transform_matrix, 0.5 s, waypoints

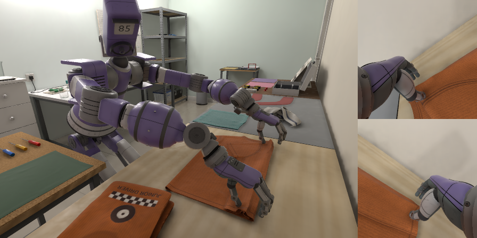R 782 -258 32, 23 0 -97, 97 0 23, 45, tips 15 16 124, 21 77 125, 4 77 125, -13 77 121. L 783 155 32, 23 0 -97, -97 0 -23, 46, tips 15 -16 125, 21 -77 126, 4 -77 125, -12 -77 122. Base. Camera 839 -703 418, -48 81 -34, 87 50 -2
right matrix: 0.002 0.973 0.232 0.782 1.000 -0.003 0.003 -0.258 0.004 0.232 -0.973 0.032; gripper: 0.045; thumb: 0.015 0.016 0.124; index: 0.021 0.077 0.125; middle: 0.004 0.077 0.125; ring: -0.013 0.077 0.121
left matrix: -0.001 -0.974 0.229 0.783 -1.000 0.001 -0.001 0.155 0.001 -0.229 -0.974 0.032; gripper: 0.046; thumb: 0.015 -0.016 0.125; index: 0.021 -0.077 0.126; middle: 0.004 -0.077 0.125; ring: -0.012 -0.077 0.122
base: 0.000 0.000 0.000

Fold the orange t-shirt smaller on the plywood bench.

right matrix: 0.001 0.955 0.296 0.793 1.000 -0.001 0.000 -0.258 0.000 0.296 -0.955 0.032; index: 0.020 0.077 0.125; ring: -0.013 0.076 0.122
left matrix: -0.001 -0.956 0.293 0.793 -1.000 0.001 -0.001 0.154 0.001 -0.293 -0.956 0.033; index: 0.021 -0.077 0.125
